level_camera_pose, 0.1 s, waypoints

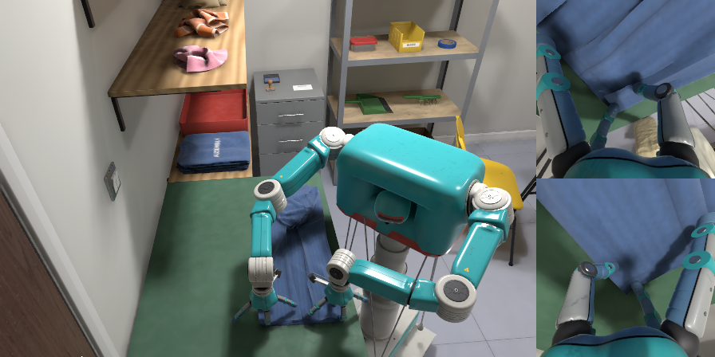R -57 1093 735, 0 100 0, 25 0 -97, 30, tips 0 -21 123, 96 0 108, 0 22 123, -96 0 109. L 168 1093 745, 0 100 1, -26 -1 97, 31, tips 0 22 123, 96 0 108, 0 -22 123, -96 0 109. Base. Camera 1112, -3 61 79, 100 4 0
R486773434500600500525500403030t500500500i500500500m500500500r500500500 L542773436500600501474499597031t500500500i500500500m500500500r500500500 B500500500

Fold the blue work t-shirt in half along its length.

R486774434500600500524499403030 L542775436500600501474500597031
